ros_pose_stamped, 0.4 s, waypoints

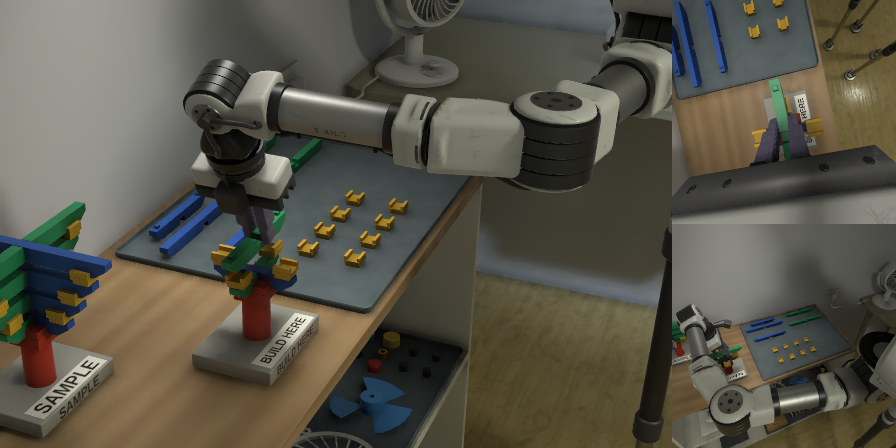R 748 139 165, -15 -35 -93, -92 38 0, 13. Base. Camera 647 1374 814, 0 -89 -46, -100 -1 1
pose: {position: {x: 0.7484, y: 0.1388, z: 0.1650}, orientation: {x: 0.545, y: -0.816, z: 0.106, w: 0.160}}
gripper: {position: 0.0131}
base: {forward: 0.0000, left: 0.0000, turn_left: 0.000}

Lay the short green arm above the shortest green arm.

pose: {position: {x: 0.7484, y: 0.1388, z: 0.1590}, orientation: {x: 0.545, y: -0.816, z: 0.106, w: 0.159}}
gripper: {position: 0.0001}
base: {forward: 0.0002, left: 0.0004, turn_left: 0.000}
